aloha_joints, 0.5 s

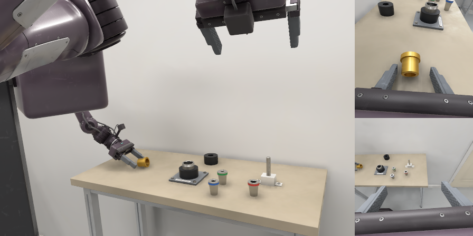R joints 111 143 -67 133 -79 46 -115, 269 -409 455, 70 44 -57, 55 -84 2, 110. L joints 53 76 -122 83 24 39 -123, 383 350 23, 45 -72 -53, -85 -53 1, 65. Torso joints 877. Base. Camera -98 -751 434, 52 83 -19, 84 -54 -7
[0.919, 1.327, -2.138, 1.447, 0.421, 0.673, -2.149, 0.59, 1.943, 2.495, -1.165, 2.316, -1.374, 0.799, -2.011, 1.00, 0.877, 0.000, 0.000, 0.000]

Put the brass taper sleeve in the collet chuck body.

[1.114, 1.437, -2.165, 1.616, 0.086, 0.541, -2.284, 0.59, 1.943, 2.496, -1.164, 2.316, -1.375, 0.800, -2.013, 1.00, 0.877, 0.000, 0.000, 0.000]
